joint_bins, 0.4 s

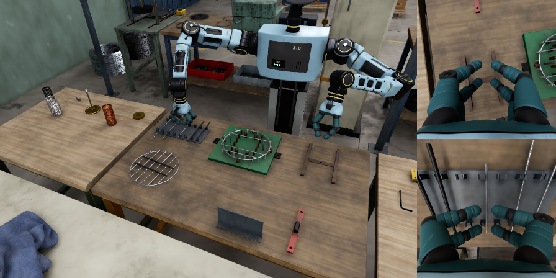R joints -44 114 16 98 105 -59 109, 437 -437 42, 1 -1 -100, -4 -100 1, 14, tips 19 -15 109, 19 15 109, -19 15 109, -19 -15 109. L joints 49 62 -44 128 -121 84 -48, 491 213 165, 51 -12 -85, -22 -98 0, 14, tips 19 15 131, 19 -15 131, -19 -15 131, -19 15 131. Torso joints 707. Base. Camera 1482 167 871, -72 -32 -61, -37 93 -6

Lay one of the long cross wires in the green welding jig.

103 133 134 119 132 145 126 31 128 128 128 128 128 128 128 128 128 128 128 128 128 128 128 128 128 128 128 32 128 128 128 128 128 128 128 128 128 128 128 128 128 128 128 128
